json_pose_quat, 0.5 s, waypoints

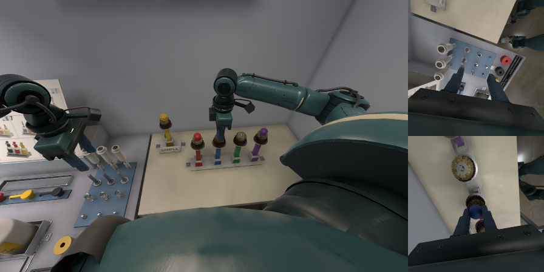R 406 -302 203, 0 0 -100, -87 49 0, 26. L 486 119 259, 0 0 -100, -94 34 0, 54. Base. Head -31 47. Camera 97 -41 619, 58 -35 -73, -52 -85 0
{"right": {"position": [0.406, -0.302, 0.203], "rotation": [0.001, 0.507, -0.862, 0.000], "gripper": 0.026}, "left": {"position": [0.486, 0.119, 0.259], "rotation": [0.001, -0.573, 0.819, -0.001], "gripper": 0.054}, "base": [0.000, 0.000, 0.000], "head": [-0.547, 0.822]}

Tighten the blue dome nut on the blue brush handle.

{"right": {"rotation": [0.000, -0.066, -0.998, 0.001], "gripper": 0.017}, "left": {"position": [0.485, 0.119, 0.259]}}
